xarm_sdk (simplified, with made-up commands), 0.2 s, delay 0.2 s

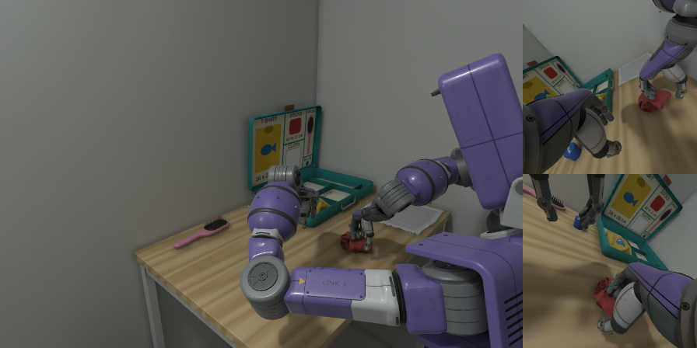R 499 5 52, 4 0 -100, 98 -19 4, 49, tips 14 15 124, 21 78 125, 4 79 125, -13 79 122. L 583 142 123, 10 -14 -98, -57 81 -17, 39, tips 15 -20 124, 21 -74 125, 4 -74 125, -13 -75 122. Base. Camera -159 661 581, 85 -42 -33, -45 -89 -2
right.set_servo_cartesian([498.9, 4.8, 52.0, 177.7, -0.2, 78.9])
right.set_gripper_position(430)
right.move_thumb(14.5, 15.2, 124.1)
right.move_index(20.9, 78.4, 125.4)
right.move_middle(3.6, 79.0, 125.5)
right.move_ring(-12.9, 79.5, 121.9)
left.set_servo_cartesian([582.9, 142.2, 123.4, -170.0, 0.2, -145.0])
left.set_gripper_position(349)
left.move_thumb(14.6, -19.7, 124.0)
left.move_index(21.1, -74.0, 125.3)
left.move_middle(3.9, -74.1, 125.3)
left.move_ring(-12.5, -74.7, 121.7)
base.move(0.0, 0.0, 0.0)

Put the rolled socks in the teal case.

right.set_servo_cartesian([509.9, 1.7, 65.8, 178.7, 0.2, 79.0])
right.set_gripper_position(516)
right.move_thumb(14.7, 9.1, 124.1)
right.move_index(20.9, 83.8, 125.4)
right.move_middle(3.6, 84.2, 125.5)
right.move_ring(-12.9, 84.6, 121.9)
left.set_servo_cartesian([582.9, 142.1, 123.0, -170.1, 0.1, -145.0])
left.set_gripper_position(350)
left.move_thumb(14.7, -20.1, 124.0)
left.move_index(21.0, -73.3, 125.3)
left.move_middle(4.0, -74.2, 125.3)
left.move_ring(-12.5, -74.8, 121.6)
base.move(0.1, 0.0, 0.0)
